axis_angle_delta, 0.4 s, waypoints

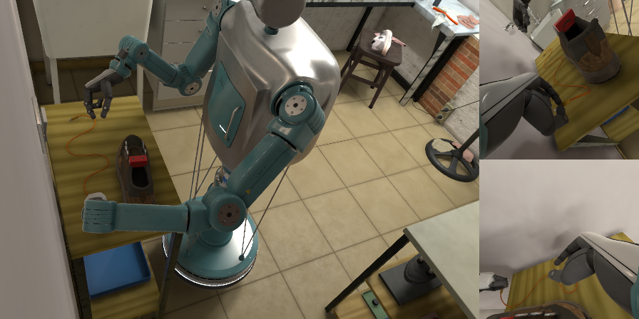R 485 -79 190, 17 84 -52, 86 -38 -34, 5, tips 15 32 125, 15 61 126, 6 44 74. L 535 205 65, 0 0 -100, -3 100 0, 0, tips 18 -37 106, 19 -55 108, 6 -45 66. Base. Camera 604 781 1010, -42 -54 -73, -89 38 23

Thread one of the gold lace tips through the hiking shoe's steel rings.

right position: 0.0 0.0 2.6; rotation: -0.14 0.62 -0.77 0.1; gripper: 0.6; thumb: 0.1 0.0 0.0; index: 0.0 0.0 0.1; middle: 0.0 0.0 0.0
left position: 0.0 0.0 2.6; rotation: 0.83 0.56 -0.05 0.1; thumb: 0.0 -0.3 -0.1; index: 0.0 0.3 -0.2; middle: 0.0 0.0 0.0
base: 0.0 0.0 0.0
